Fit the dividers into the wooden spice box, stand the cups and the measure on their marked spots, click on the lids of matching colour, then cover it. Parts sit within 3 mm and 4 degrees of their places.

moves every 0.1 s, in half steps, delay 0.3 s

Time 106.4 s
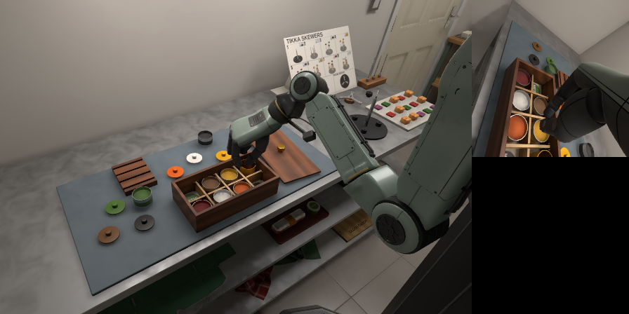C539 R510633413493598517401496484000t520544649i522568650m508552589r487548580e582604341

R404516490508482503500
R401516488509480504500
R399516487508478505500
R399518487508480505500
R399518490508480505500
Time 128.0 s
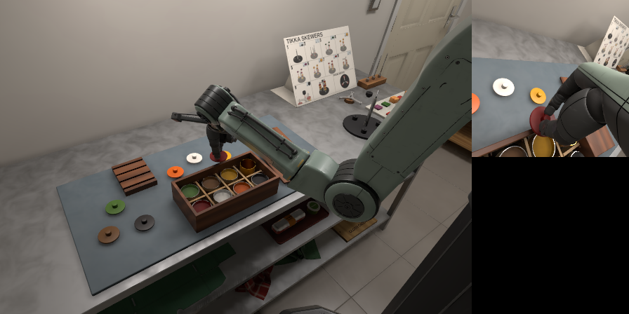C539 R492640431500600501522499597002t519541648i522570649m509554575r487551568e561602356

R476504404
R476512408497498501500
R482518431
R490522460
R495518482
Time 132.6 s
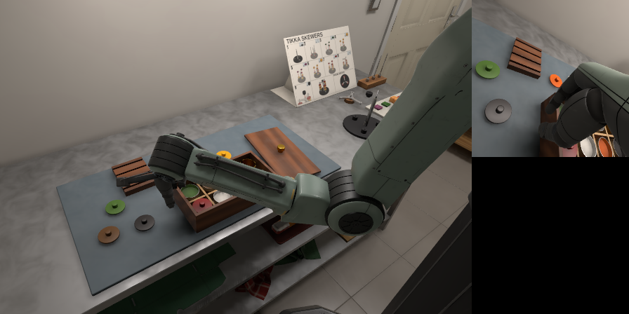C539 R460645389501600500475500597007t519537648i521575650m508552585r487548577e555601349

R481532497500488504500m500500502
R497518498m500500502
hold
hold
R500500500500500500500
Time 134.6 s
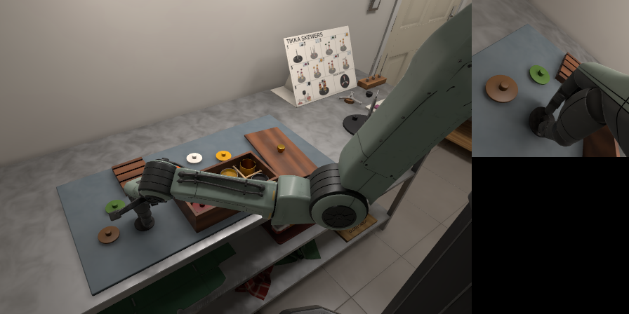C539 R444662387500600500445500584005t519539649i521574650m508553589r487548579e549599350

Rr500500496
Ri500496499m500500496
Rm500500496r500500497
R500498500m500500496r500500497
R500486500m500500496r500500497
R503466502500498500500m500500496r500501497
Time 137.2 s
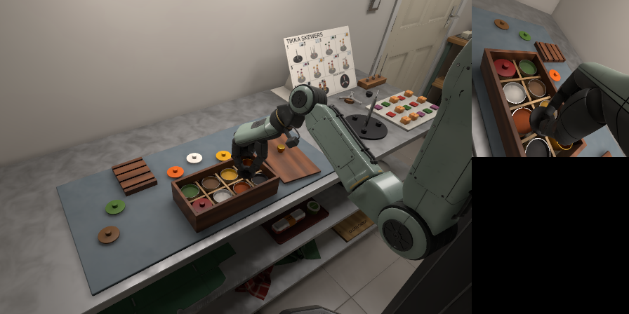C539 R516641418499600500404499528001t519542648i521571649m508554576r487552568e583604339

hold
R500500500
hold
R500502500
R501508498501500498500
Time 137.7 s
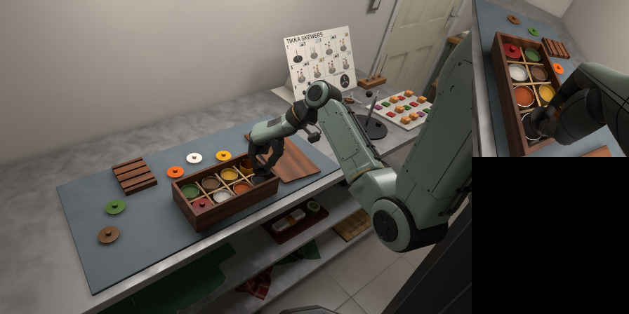C539 R525643422499600500402499519001t519542648i521571649m508554576r487552568e581604341

R502518497
R502526497
R501530498
R500526500
R500520500
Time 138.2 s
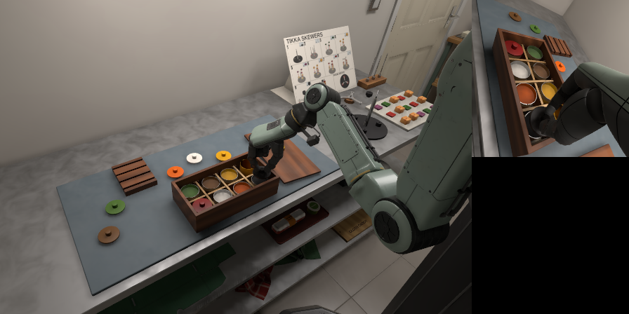C539 R525646422500600500402500519001t519542648i521571649m508554576r487552568e581604340

R500516500
R500514500
R501514498
R501518498
R500518500
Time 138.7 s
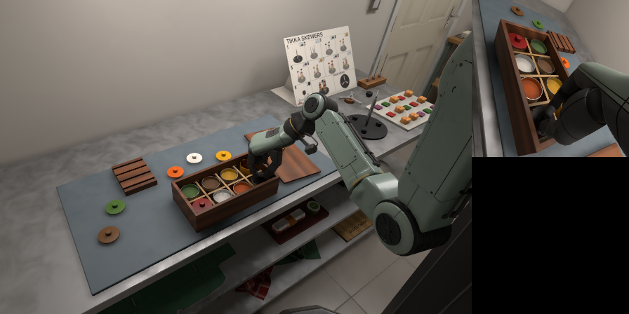C539 R525652422500600500402500519001t519542648i521570649m508554576r487552568e581604339

hold
R500512500
R501508498
R501504498
R500500500
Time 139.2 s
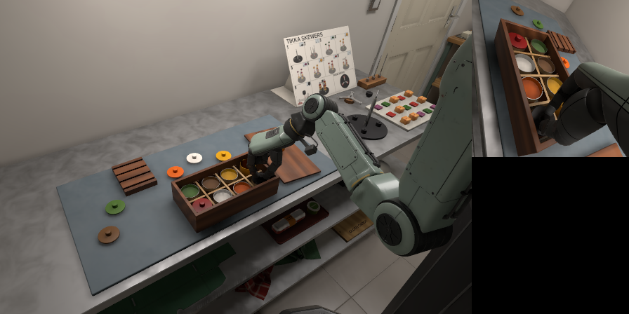C539 R525652422500600501402500519001t519542648i521571649m508554576r487552568e581604340

hold
hold
R501498498t501505499i501496499
Rt500501500i500499500
Rt500499500i500501500
hold
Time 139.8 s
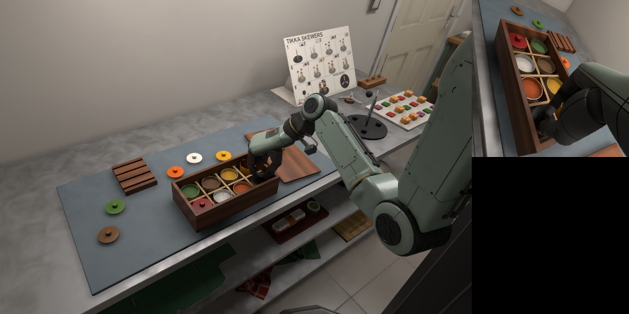C539 R525652422500600500402500519002t519542648i521571649m508554576r487552568e581604339

Rt500499500i500501500
R500496500t500501500i500499500
R500486500t500499500i500501500
R497474505
R483460522t500497500m500499503r500499503
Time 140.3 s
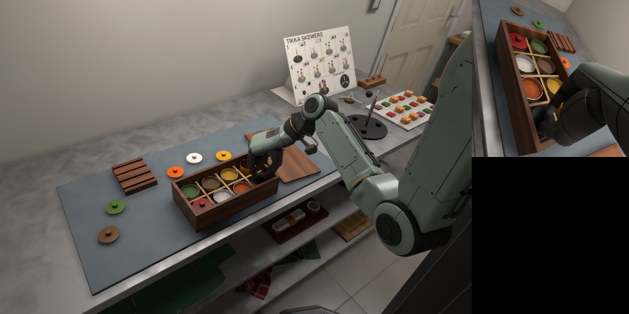C539 R525652422500600500402500519004t519540648i521572649m508554576r487552568e581604339

R467454543500502500500i499502500m500498505r500499506
R453468565m500499509r500499506
R444488576498502499500t501499500i500502500m500501506r500499507
R441502581499504502500t501499500m500500504r500499506
R442512579m500500503r500498505
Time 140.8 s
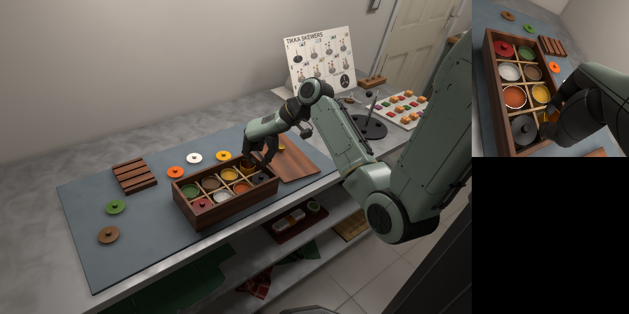C539 R520643428500600501402500520006t519538648i521574649m508552580r487550572e579604346

R443522577502504501500i499500501m500500503
R444528576
R449538567502504501500m500500503r500500501
R457546556
R474542536
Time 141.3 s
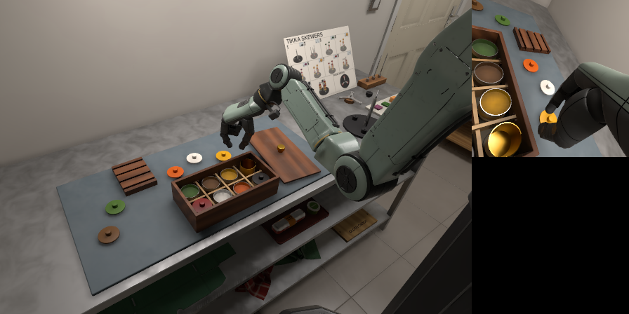C539 R506645448501600499403501523008t520537648i521576650m508553586r487548579e569601369

R489532517
R498518503
hold
hold
hold
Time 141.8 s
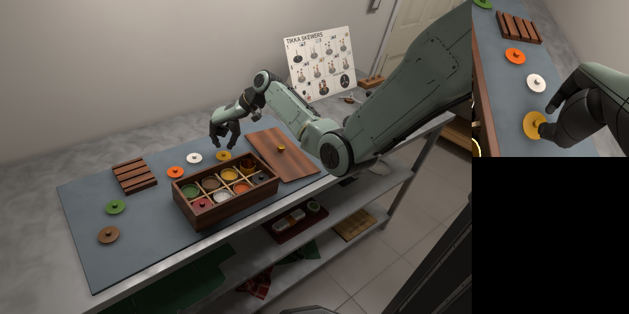C539 R496656461501600499403501524008t520537648i521575650m508553589r487548580e563596381

R500510500
R501518498
R499522497
R499524497
R500522500
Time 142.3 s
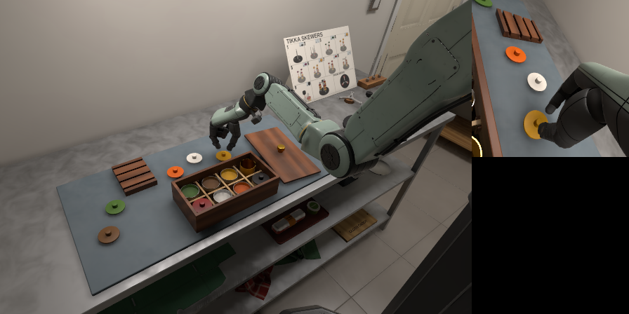C539 R496657461500600500403500524008t520537648i521575650m508553589r487548580e563596381

R500516500
R500508500
Rt500501501i501497500
Rt500504500i501495500
hold
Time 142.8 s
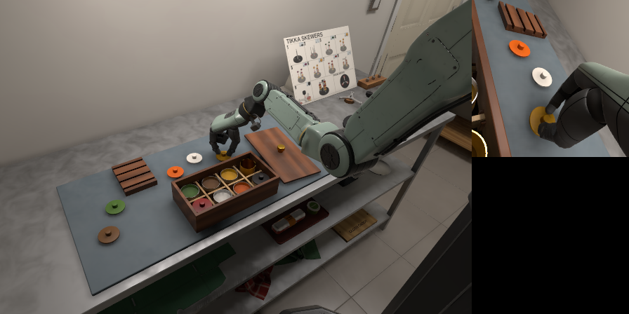C539 R496662461500600500403500524008t520537648i521575650m508553589r487548580e563596381

Ri500496499
R500500500t500506499i501493498m500500498r500500497
R500488500t500508498i501492497m500500496r500500496
R499470497
R502442489t501507498i501493498m500500496r500500496
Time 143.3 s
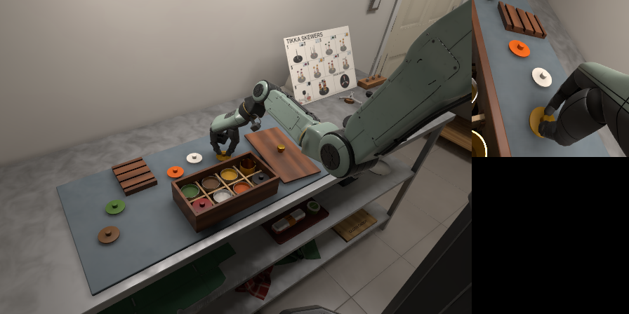C539 R496662461500600500403500524003t520539649i521571650m508553589r487548580e563596381

R505422474500498500500m500500496
R507422452500494500500m500500496r500500497
R508432432498492499500m500500496r500501497
R510450414498490499500
R514470404498488499500m500500496r500501497
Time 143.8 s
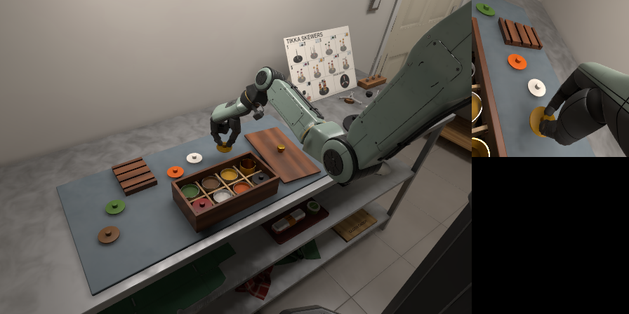C539 R497648457500600501403500523001t519541648i521570650m508553583r487549574e564598378

R514494404498488499500
R512510412498490499500m500500497r500501497
R509520439496492500500m500501498
R505522467
R502516489r499501499
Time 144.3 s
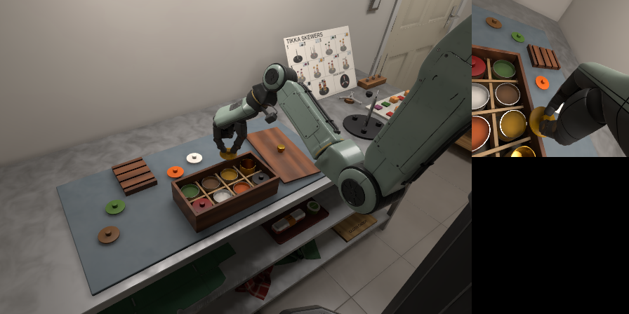C539 R500640433500600502401500514001t519541648i522570650m509553578r487550570e570602362

hold
hold
hold
R501508498
R498518499
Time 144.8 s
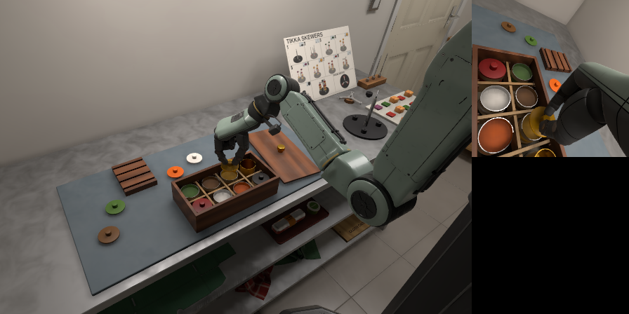C539 R501643427500600500401500511002t519541648i522570650m509554576r486551568e574603355

R498526499
R500530500
R500526500
R500518500
R500516500
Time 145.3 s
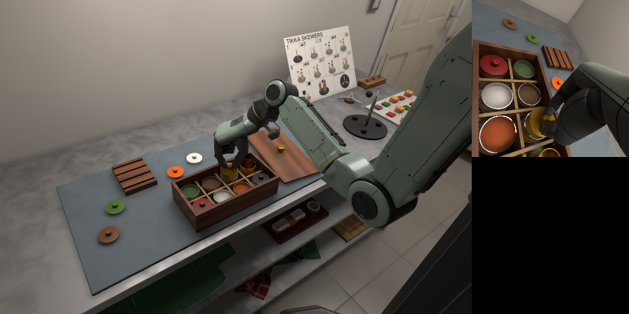C539 R501648426500600499401500511002t519541648i522570650m509554576r486551568e574603355

R500514500503500499500
R503514499
R503520499
hold
hold
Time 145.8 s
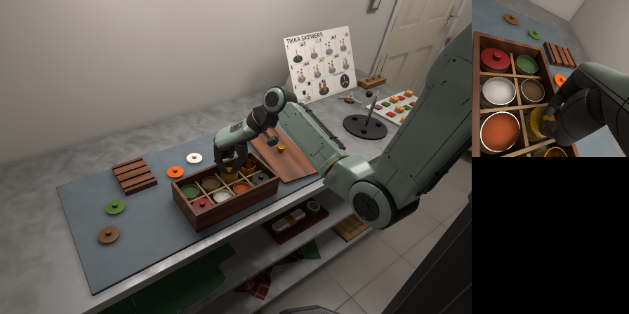C539 R501652427500600500401500511002t520541648i522569650m509554576r486551568e574603354

R501510498
R501504498
R503498499
R503494499
R503498499
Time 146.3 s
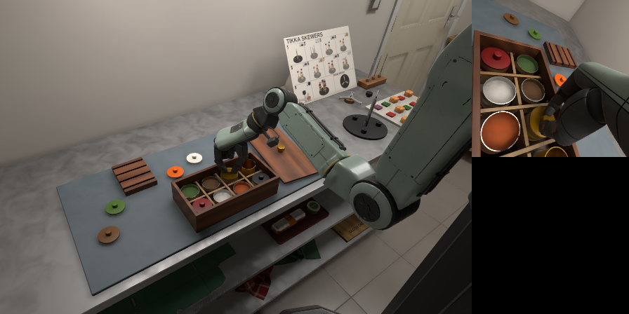C539 R501652427500600501401500511002t519541648i522569650m509554576r486551568e574604354

R501502498
R500504500
hold
hold
R500500500t501505499i501495499
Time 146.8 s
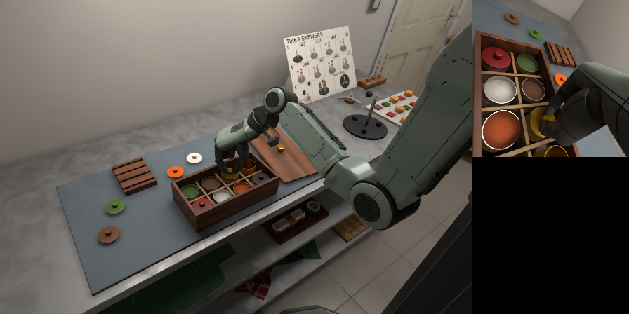C539 R501652427501600501401500511002t519541648i522569650m509554576r486551568e574604354

Rt500502500i500498500
Rt500499500i500501500
R500500500
Rt500499500
R500498500t500501500i500499500
R500484500t500499500i500501500
R495470504t500497500i499503500
R475466524t500497500i499504500m500500502r500499502
R450468548i499504500m500501505r500498506
R433482566498498499500m500500506
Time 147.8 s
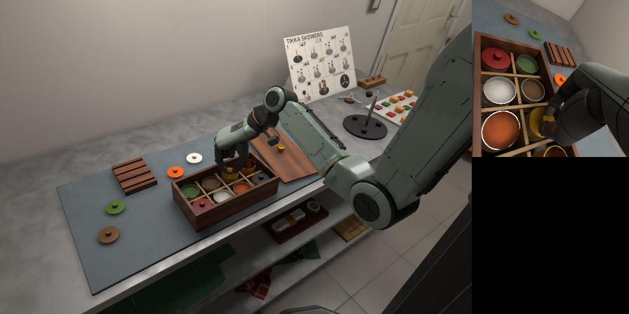C539 R501650427501600501401501511004t519539649i522571650m509554576r486551568e574604354

R426498574m499499509r501499507
R426510574r501499506
R429520569501500503500m500500503r501499505
R436530561m500500503
R446538553r500500502
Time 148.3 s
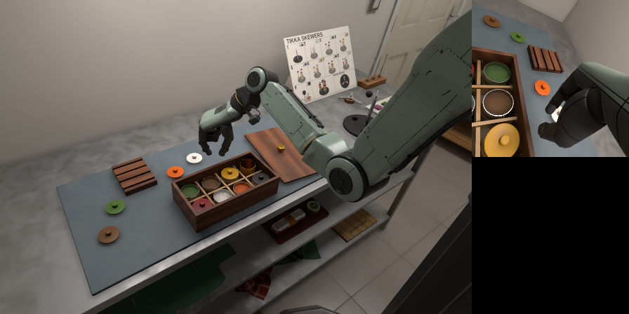C539 R488644440501600500401501510009t519536649i521576650m508554583r486549574e563600371

R464540537503500502500
R484534518m500500502
R494520506
R500508500
R501502498
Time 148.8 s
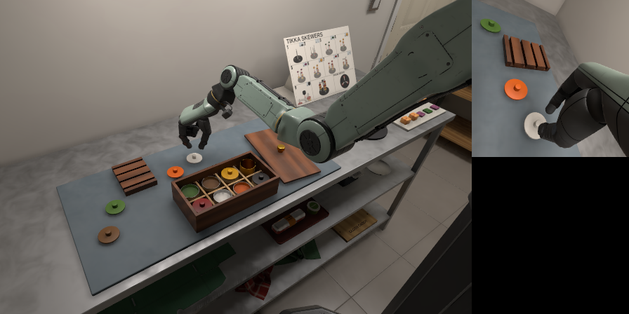C539 R472653456501600499400501510009t519536649i521576650m508553588r487548580e551590388

hold
hold
R501508498
R502516497
R502522497
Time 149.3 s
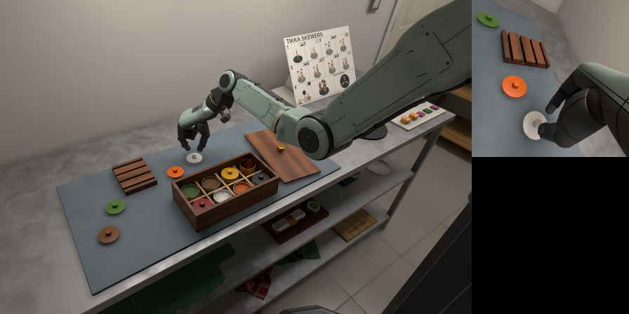C539 R471656457500600500401500510009t519536649i521576650m508553590r487548580e550590388

R500524500
R500522500
R500518500
R500510500
Rt500501500i500499500
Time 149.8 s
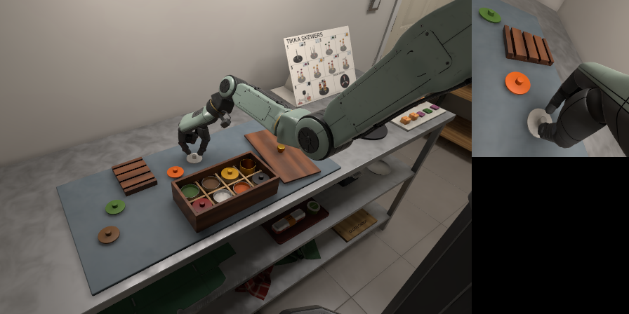C539 R471660456500600500401500510009t519536649i521576650m508553590r487548580e550590388

Rt500505500i500496500
hold
Rt500502500i500498500
Rt501505498i501495498m500500498r500500498
Rt501507498i501492498m500499496r500500496
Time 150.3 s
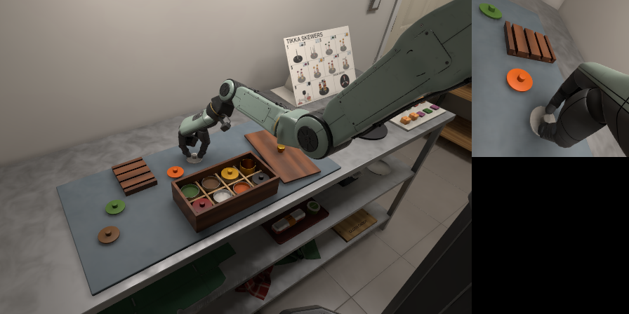C539 R471662456500600500401500510008t519537649i521575650m508553590r487548580e550590389

Rt501507498i501493498
R498490499m500500496r500500496
R499476497m500500496r500500497
R507454485t501507498m500500496r500500497
R515438469500498500500m500500496r500500497
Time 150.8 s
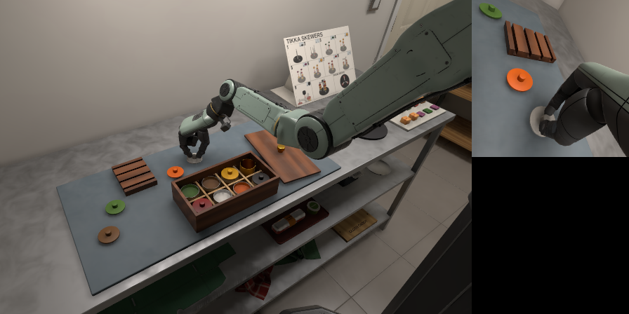C539 R471663456500600500401500510001t520541648i521570650m508552587r487549576e550590389

R524436451
R530442436498496499500m500500496r500501497
R534454425498496499500
R540462419498496499500m500500497r500501497
R544470414498496499500m500501497r500501498
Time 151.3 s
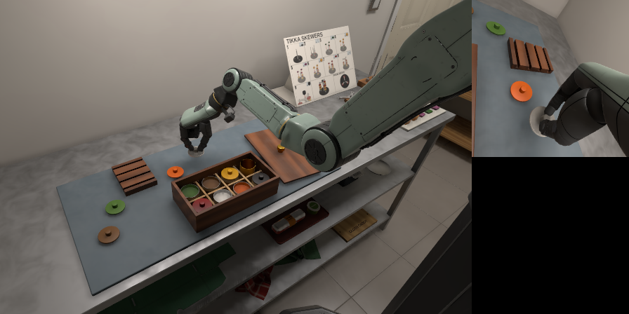C539 R474650450500600501400500509001t520542648i521570650m508553581r487549572e554594381

R543474411498496499500
R543482408498496499500r499502499
R543490408498496499500
R542502413497496498500
R539514418497496498500
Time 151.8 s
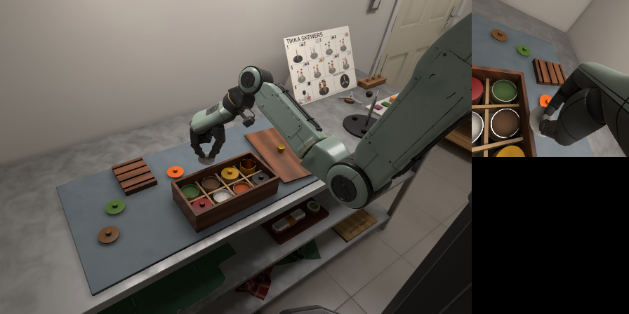C539 R485639427500600501400499506001t520542648i521570650m508554576r487550568e566602363

R530522439498496499500
R516526468
R506520487
hold
hold
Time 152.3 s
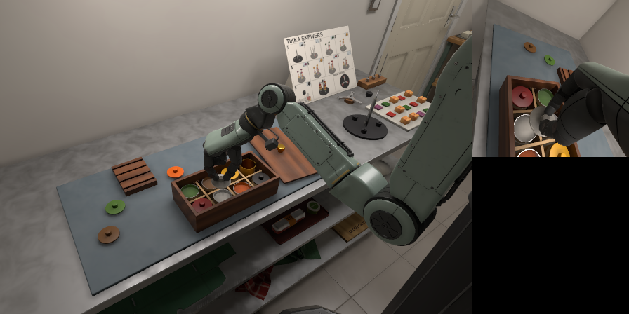C539 R496640405500600501400500503001t520542648i521570650m508554576r486552568e580604345

R500500500
hold
R500506500
R502514501
R502522501
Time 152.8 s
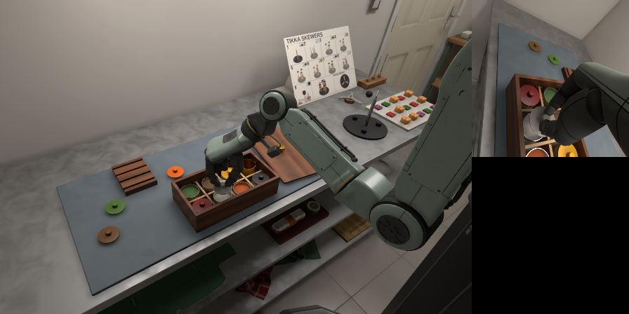C539 R496643403500600500400500502001t520542648i521570650m508554576r486552568e581604344

R500530500
R500530500
R501522498
R500516500
R500514500
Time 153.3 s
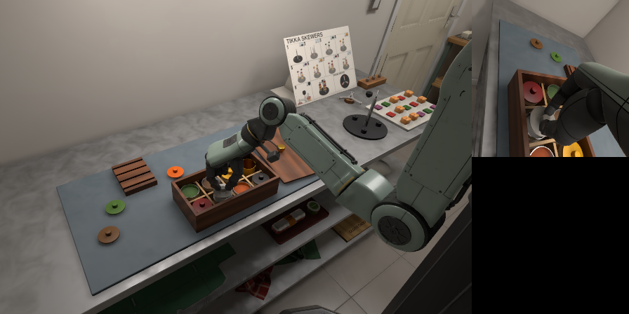C539 R496648403500600500400500502001t520542648i521570650m508554576r486552568e582604343

R500514500
R501518498
R500520500
hold
R501514498
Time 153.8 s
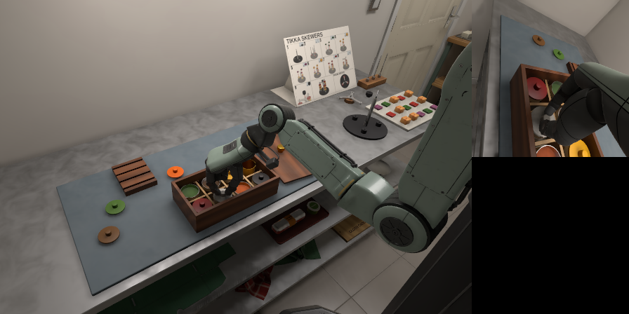C539 R496652403500600500400500502001t520541648i522570649m508554576r486552568e582604342

R501506498
R501500498
R502496497
hold
R501500498
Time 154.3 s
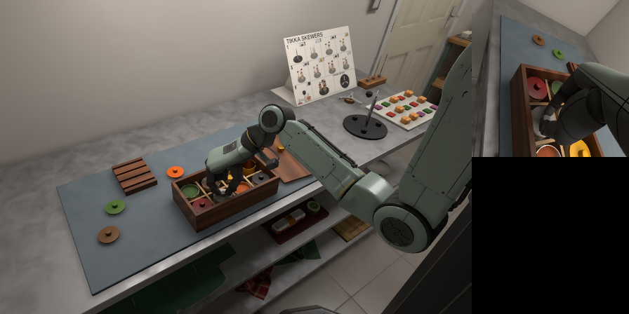C539 R496652403500600500400500502002t520541648i522570649m508554576r486552568e582604342

R500502500
hold
hold
Rt500504499i500496499
Rt500501500i500499500
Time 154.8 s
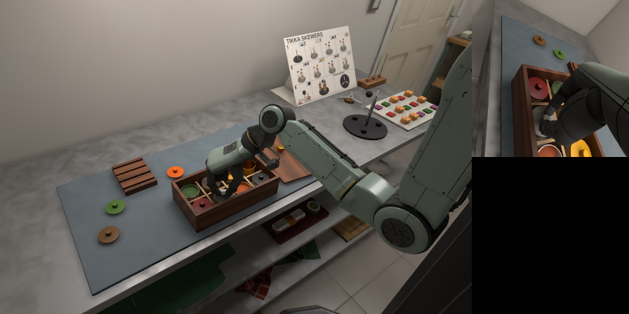C539 R497652403500600500400500502001t520542648i521570650m508554576r486552568e582604342

R500498500t500499500i500501500
hold
Rt500499500i500501500
R500498500t500501500i500499500
R500486500t500499500i499501500
R493474500i500501500
R465468499t500498500i500502500m500500502r500499503
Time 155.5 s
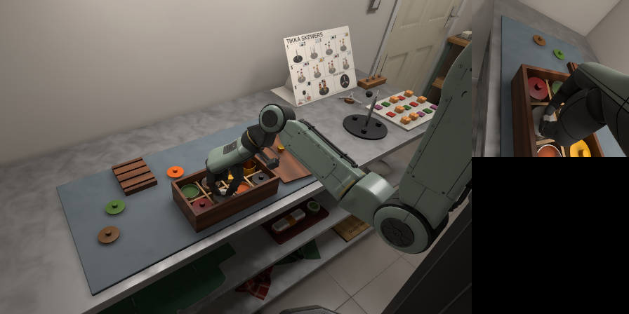C539 R497652403500600500400500502004t519540648i521572650m508554576r486552568e582604342

R433470497500504500500t500498500i499503500m500497505r501497507
R411482495m500499508r501497508
R399490494500504500500m500500505r500498508
R396496495499506502500t500499500i500501500m500500503
R399500494499506502500m500500503r500500503
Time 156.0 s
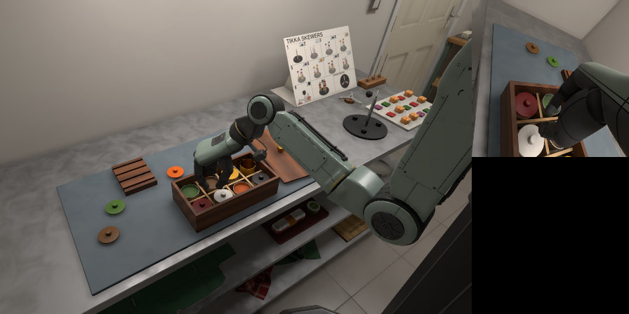C539 R489645403500600501400500504006t519538648i521573650m508553578r486550571e579604346

R401502495499506502500r500500502
R398506496m500500503
R398510496501504503500m499500503
R399512494501506503500
R399516494501506503500m500500503
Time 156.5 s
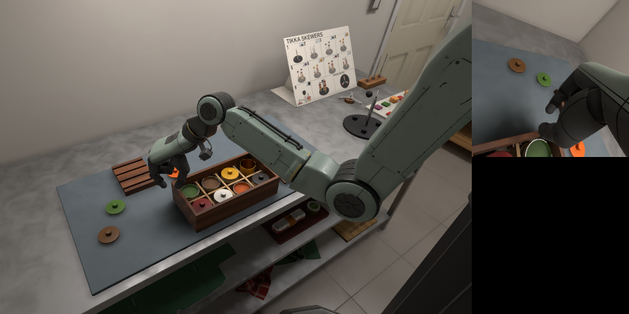C539 R461644401501600500400501508008t519537648i521576650m508552585r486548579e562602357

R401520495501504503500m500501502
R410528496502504501500
R421532497501506503500
R446532499502504504500
R474528500
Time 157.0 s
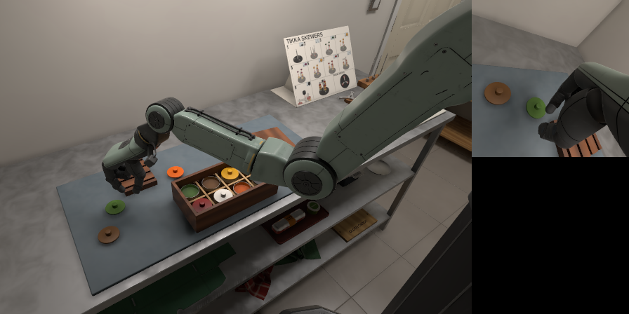C539 R430649400501600499401501513008t519537648i521576650m508552589r486548580e540594364

R493516500
R502506501
hold
hold
R500508500
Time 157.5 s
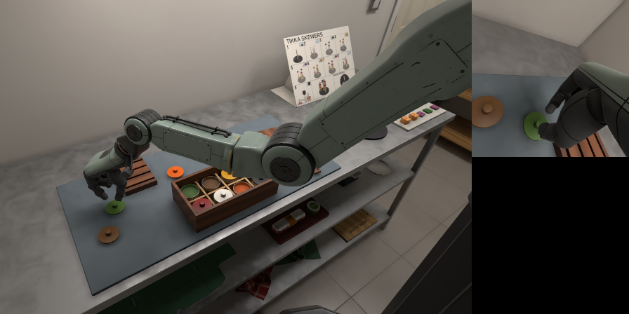C539 R420656400500600500401500515008t519537648i521576650m508553589r486548580e529588367

R500518500
R502522501
R502524501
R501522498
R501516498
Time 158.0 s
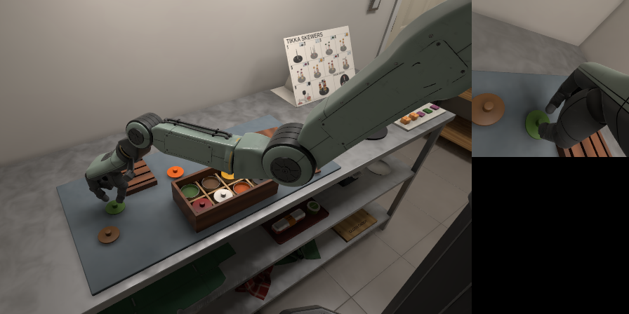C539 R420658400500600500401500515008t519537648i521576650m508553589r486548580e529588367

R500508500
Ri500499500
R500502500t500504500i500496500
hold
Ri500496500
Rt501500500i500499500
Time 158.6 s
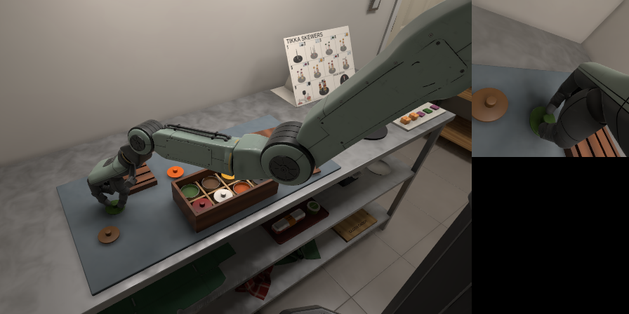C539 R420662400500600500401500515008t519537648i521575650m508553589r486548580e528588367

Rt501503499i501496499m500500498r500500498
R500500500t501506498i501494498m500500496r500500496
R503488499
R506472502t501506499i501495499m500500496r500500496
R528458504m500500496r500500497
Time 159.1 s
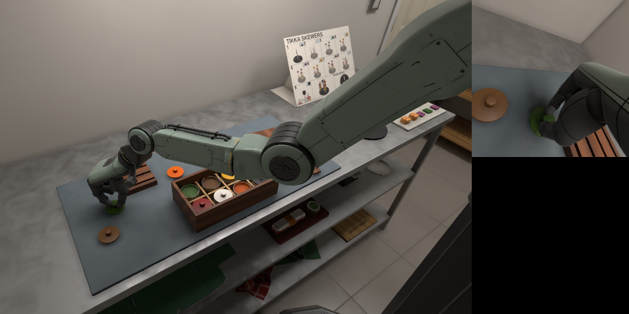C539 R420662400500600500401500515004t520539648i521572650m508553589r486548579e528588367

R552452508498502499500t500505499m500500496r500500497
R573450512t500506499i500494498m500500496r500501497
R586452515500502500500i500493498m500500496r500501497
R592458516
R595462516499502497500t501507498m500500497r500501497
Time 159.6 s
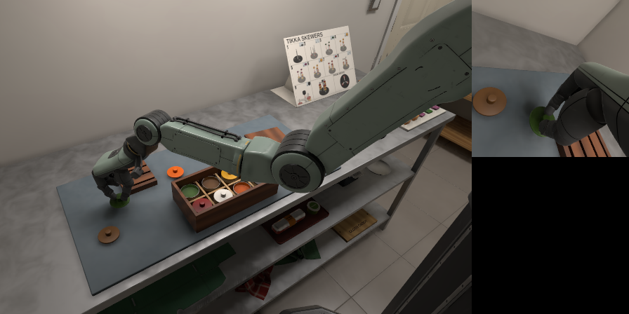C539 R426654400500600500401500516001t520541648i522570650m508553583r486548574e536592365

R597466515i501494498m500501497r500501497
R599470516499502497500
R598482518m500501498r500502498
R595496516499502497500
R569510511
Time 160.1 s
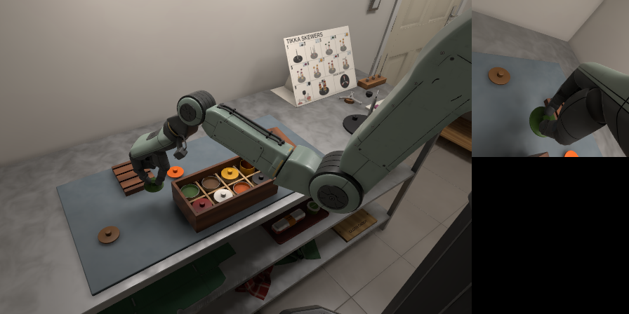C539 R452642404499600501402499518001t519541648i521570650m508553578r486550569e555600360

R536520507
R514518504
hold
hold
hold
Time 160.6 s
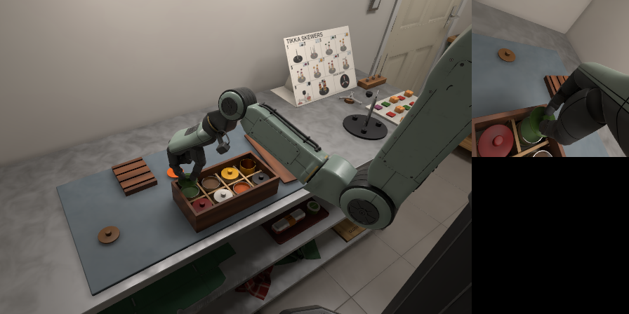C539 R472642408500600500402499519002t519541648i522570650m508554576r486552567e569603354

R501508498
R501518498
R501528498
R500530500
R500526500
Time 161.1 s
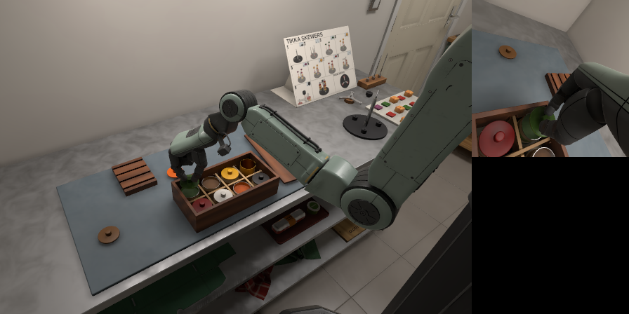C539 R473644408500600500402500519002t519541648i522570650m508554576r486552567e569603354

R502520501
R502516501
R500516500
R501516498
R501520498
